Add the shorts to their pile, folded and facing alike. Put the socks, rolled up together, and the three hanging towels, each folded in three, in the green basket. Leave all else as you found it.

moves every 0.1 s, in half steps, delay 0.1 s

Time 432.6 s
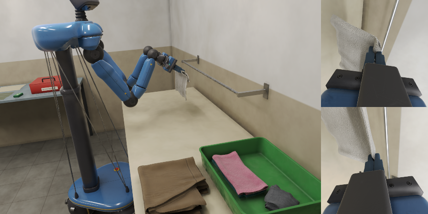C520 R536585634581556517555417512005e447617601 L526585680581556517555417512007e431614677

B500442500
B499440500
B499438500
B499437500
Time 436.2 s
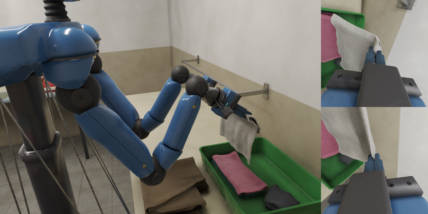C520 R575585449581556517555417512005e486617420 L565585495581556517555417512007e470614496

hold
hold
hold
hold
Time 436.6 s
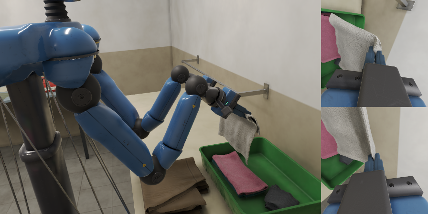C520 R575585450581556517555417512005e486617420 L565585496581556517555417512007e470614496

hold
R500500500500500500500 L502500500
R511504498500500502500 L510504500500500502500
R521508496499500504500 L521508498499500504500
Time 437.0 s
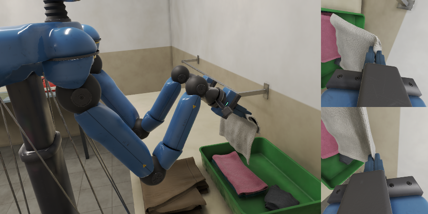C520 R576585449581557517555418512005e486617420 L566585496581557517555418512007e470614496

R525512494499502504500 L525512496499502504500
R523514496499502504500 L525514498499502504500
R520516499499500506500 L522516502499500506500
R518518501499500506500 L520518503499500506500
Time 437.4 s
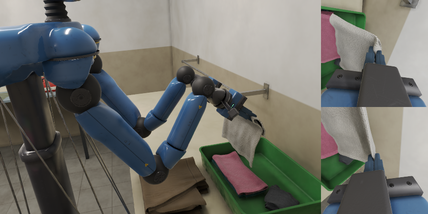C520 R581588449579560516558420512005e489615420 L571588495579560516559420512007e473612496

R518524501499500506500 L517524505499500506500
R518528503499500506500 L517528505499500506500
R516532503499502508500 L515532505499500506500
R514534502499502508500 L513534504499500508500
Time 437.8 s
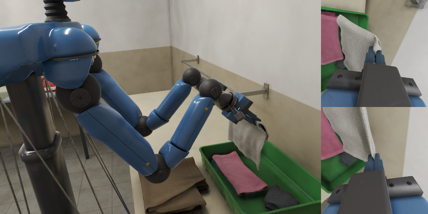C520 R585594449575564516562423513005e490615420 L575594496576564515562423513007e474611497

R508534501497500508500 L508534503499500508500
R502534500497500508500 L502532500499500508500
R500532500499500508500 L500534500499500508500
R500532500499500508500 L500534502499500506500
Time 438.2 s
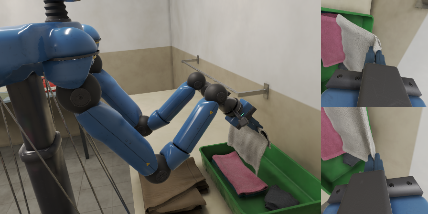C520 R587601450572568514567427514005e489615419 L577601496572568515567427514007e474612498

R500534500499500508500 L500534502499500506500
R498534500499500508500 L498534500499500508500
R496534497499500508500 L496534499499500508500
R492536497499500508500 L492534499499500508500
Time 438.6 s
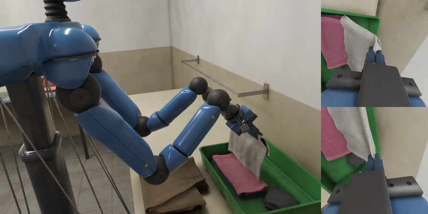C520 R587609450568572514571431514005e488616418 L577609496568572514571431514006e472613498

R483536495498500510500 L482536497498500510500
R471536493496500510500 L472536495498500512500
R463536492496500510500 L463536494498500510500
R457536491498500512500 L457536492498500510500
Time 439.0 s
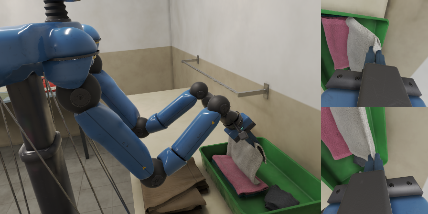C520 R582617449563577513575436516005e484619417 L573617495562577513576437515006e469615499

R457534491498500512500 L457534492498500510500
R459532491498500512500 L459534491498500510500
R463532492498500510500 L463532492498500510500
R469530493496500510500 L467528494498500510500
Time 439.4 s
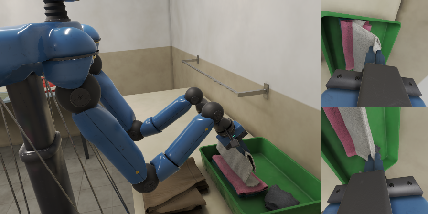C520 R573625447556582512580443516005e478622415 L564625493557582512580442516006e463619499

R469528493496500510500 L468528495498500510500
R469526493498500510500 L471528493498500510500
R469526493498500510500 L468526495498498510500
R471526493498500510500 L468524495498498510500
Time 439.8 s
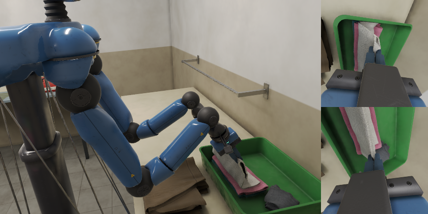C520 R566631445551586511584448517005e473623413 L557631492550586510584449517006e458621499

R471526493498500510500 L470524495498500510500
R473522493498500510500 L472522495499500508500
R482512497 L484512497499500504500
hold
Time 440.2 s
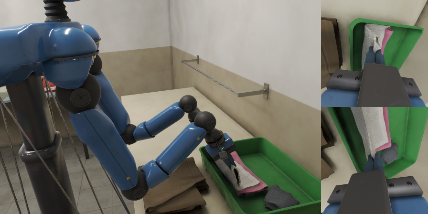C520 R560636444545589510587454518005e470625412 L551636491545589510587454518006e455622500

hold
hold
hold
hold
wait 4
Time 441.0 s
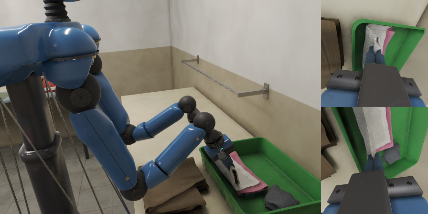C520 R560636444545589510587454518005e470625412 L551636491545589510587454518006e455622500

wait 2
R506510501497500504500 L502510502497500504500
R512520502497500506500 L507522505497498508500
R516524503499498508500 L511526506499498508490
R516524503499498508500 L513524506499498506500
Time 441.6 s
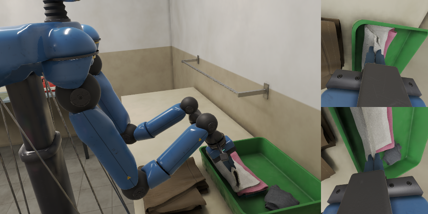C520 R562640445541591509589458519005e472624413 L552640491541591508589458519006e457621500

R518522503499500506500 L513522504499498506500
R518520503499500506500 L515520505499498506500
R520520503497500506500 L517520505499500506500
R522518504497500506500 L521518506499500506500
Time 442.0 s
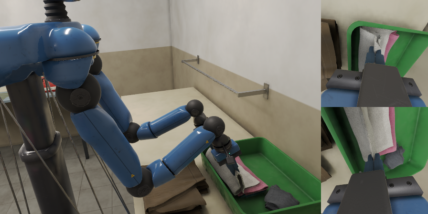C520 R566645446537592508590462520005e476622414 L556645492537592508590462520005e460620500

R522518504499500506500 L523518508499500508500
R522518504499500506500 L523518508499500508500
R522516504499500506500 L521516506499500506500
R522514504499500506500 L519514505499500504500
